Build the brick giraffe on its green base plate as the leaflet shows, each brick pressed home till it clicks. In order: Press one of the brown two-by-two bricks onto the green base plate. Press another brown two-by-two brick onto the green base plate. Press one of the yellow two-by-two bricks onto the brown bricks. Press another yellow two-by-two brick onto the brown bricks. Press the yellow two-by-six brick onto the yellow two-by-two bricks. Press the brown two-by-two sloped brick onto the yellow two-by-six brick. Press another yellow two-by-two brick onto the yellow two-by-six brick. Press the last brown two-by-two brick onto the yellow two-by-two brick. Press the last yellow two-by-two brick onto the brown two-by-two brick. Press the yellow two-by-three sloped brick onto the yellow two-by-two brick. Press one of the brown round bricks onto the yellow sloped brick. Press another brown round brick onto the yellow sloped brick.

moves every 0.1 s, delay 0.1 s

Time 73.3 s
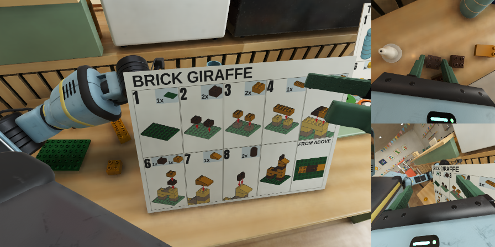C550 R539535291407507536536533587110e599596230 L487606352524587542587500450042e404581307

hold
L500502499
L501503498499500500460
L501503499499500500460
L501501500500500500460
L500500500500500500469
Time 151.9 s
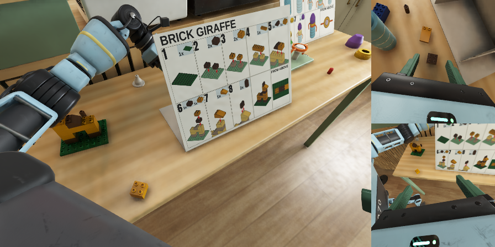C550 R549542274436557551563500578110e620574222 L493597389564577497496500400059e426565321

L507516501
L504512500
L503510500
L503509500
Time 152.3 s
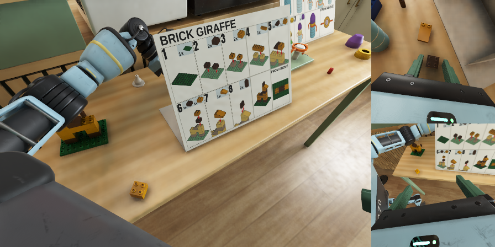C550 R549542274436557551563500578110e620574222 L496603389564577497496500400048e429568320

L503508500
hold
hold
L500500500
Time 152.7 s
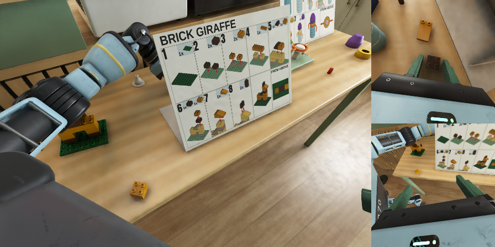C550 R549542274436557551563500578110e620574222 L497606389564577497496500400048e431569320

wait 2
L500500500500500500460
L500500500500500500460
L500500500500500500460
L500500500500500500469
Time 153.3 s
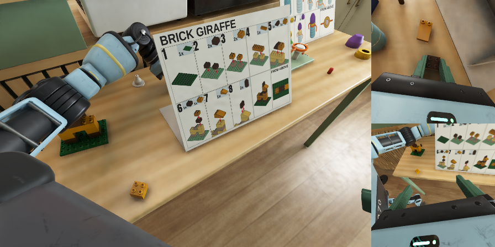C550 R549542274436557551563500578110e620574221 L497606389564577497496500400031e431569320

hold
hold
L499493500
L497480500500499500500
L495466500500495500500
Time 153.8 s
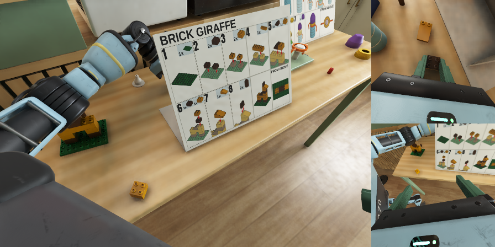C550 R549542274436557551563500578110e620574221 L497604389564577497496500400031e430568320

L495456499500489500500
L496453498500485499500
L497457497500483499500
L497461497500482500500
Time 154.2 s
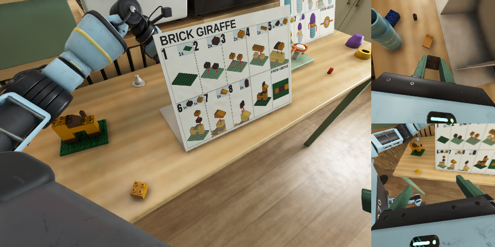C550 R549542274436557551563500578110e620574222 L495585389564576509514500401031e422565320

L498463497500482500500
L498464497500482500500e494492501
L497465497499482499500
L497466497499482499500
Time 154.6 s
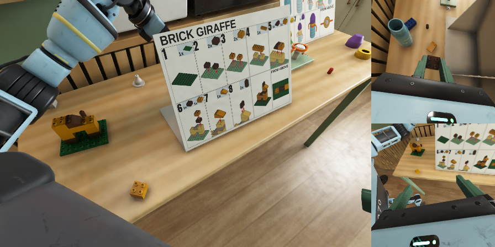C550 R549542274436557551563500578110e620574222 L494569387559576527541500409031e417561320

L496467496500483500500
L497469495500482500500
L496469494500482500500
L496470494500482500500
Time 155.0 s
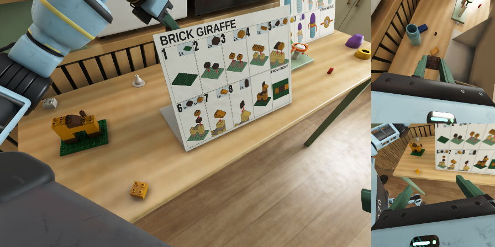C550 R549542274436557551563500578110e620574222 L492555385549576542564500424031e415556321

L495470493499482500500
L496478494499486500500
L498490497
hold
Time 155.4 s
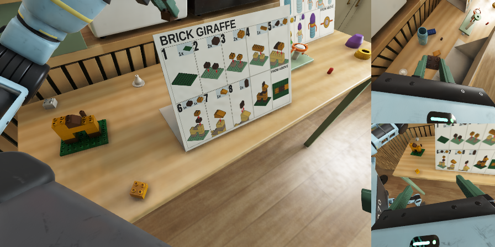C550 R549542274436557551563500578110e620574222 L490544383539576552580500440031e417550323

L500500501500500500500
hold
B499499502
B498495508
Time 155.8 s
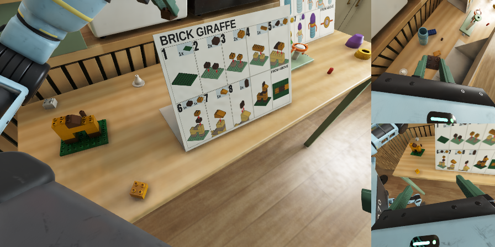C550 R549542274436557551563500578110e620574221 L490543383539576552580500440031e418549323

B496490517
B495485526
B493480535
B491476542
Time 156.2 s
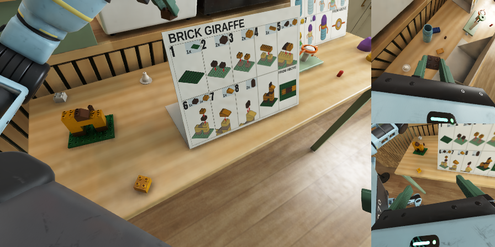C550 R549542274436557551563500578110e620574220 L490543383539576552580500440031e419549324

B490472548
B490469554
B489466558
B488464561
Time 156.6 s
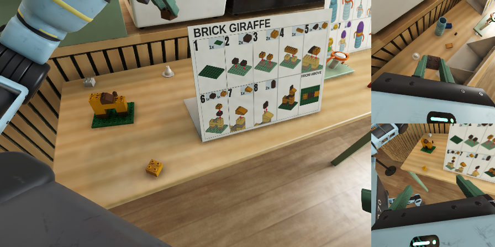C550 R549542274436557551563500578110e620574220 L490543383539576552580500440031e419549326

B488463563
B488463564
B488464563
B489465560
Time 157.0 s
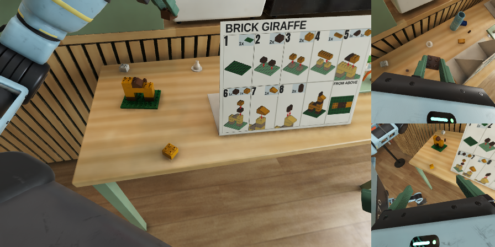C550 R549542274436557551563500578110e619574220 L490543383539576552580500440031e419550326

B490467557
B490470552
B491474547
B492477540
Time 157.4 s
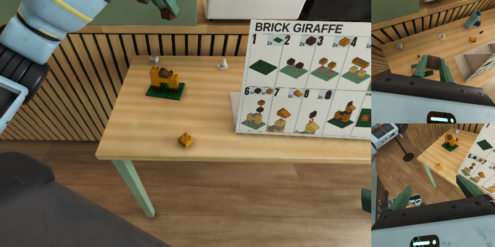C550 R549542274436557551563500578110e620574220 L490543383539576552580500440031e419549325

B493481532
B495486524
B497492516
hold
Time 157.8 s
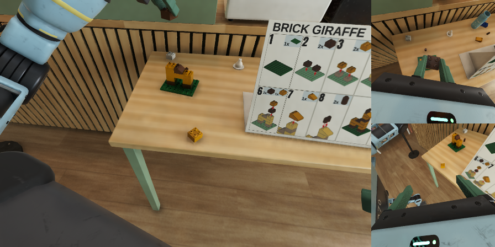C550 R549542274436557551563500578110e620574221 L490543383539576552580500440031e418550324

hold
hold
hold
hold
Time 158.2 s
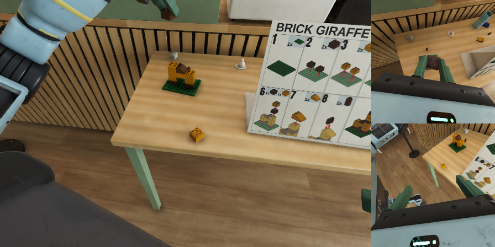C550 R549542274436557551563500578110e620574221 L490544383539576552580500440031e418549323

L498523501500493500500
L495546502500485500500
L493556501500482500500
L492553500500483500500
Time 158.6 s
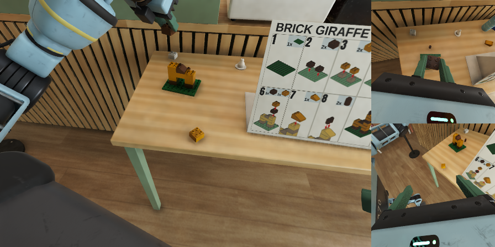C550 R549542274436557551563500578110e620574221 L489556383531576557588500452031e416555321

L495550502500487500500
L498546504500492500500
L500535505500496501500
L501523504
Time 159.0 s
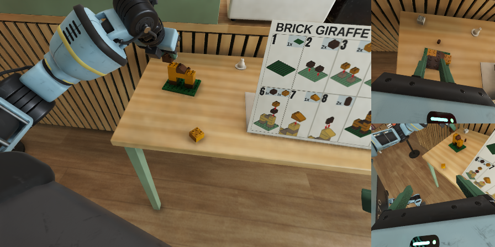C550 R549542274436557551563500578110e620574221 L487578384520577561595500468031e413565318

L501511502500500500500
hold
hold
hold
hold
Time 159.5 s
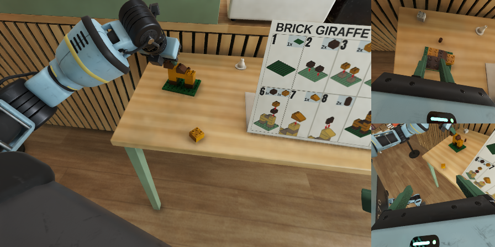C550 R549542274436557551563500578110e620574221 L487582385520576561595500469031e413568317

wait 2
L503501508501500501500
L505502516501500503500
L506502516502500503500
L505501513503500503500
